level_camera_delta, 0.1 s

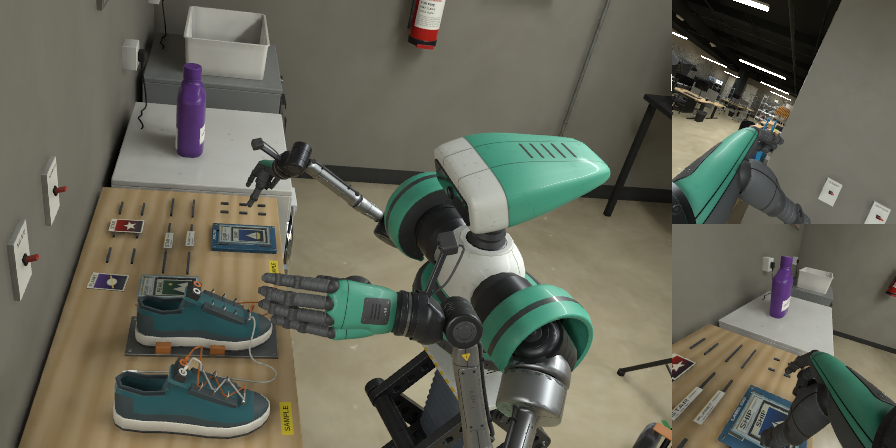R -97 909 1571, -44 90 -5, -15 -2 99, 58, tips 15 -3 124, 15 97 125, 7 44 74, -10 41 66, -21 39 60. L 29 552 730, -78 28 56, 62 39 68, 96, tips 15 12 123, 21 -106 124, 4 -106 125, -13 -107 122, -28 -104 102. Base. Camera 1062, 8 53 85, 99 -15 0

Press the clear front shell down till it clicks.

done
